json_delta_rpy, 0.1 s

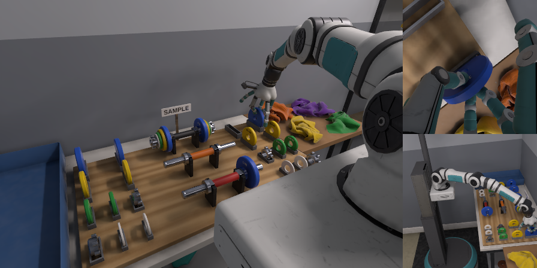R 758 -386 107, 26 1 -96, 1 -100 0, 11, tips 0 -16 145, 94 -31 143, 6 10 145, -6 10 145, -94 -31 143. Base. Camera -9 324 561, 76 -41 -50, -46 -89 1

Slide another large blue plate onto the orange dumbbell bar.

{}
